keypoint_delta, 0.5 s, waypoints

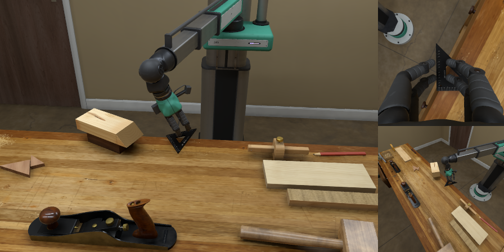R -27 656 1045, 35 92 15, 40 0 -92, 20, tips 18 -18 147, 18 18 147, -18 18 147, -18 -18 147. Camera 685, 0 53 85, 100 0 0

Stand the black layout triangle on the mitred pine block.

R500490500502501496498501504t500500500i500500500m500500500r500500500
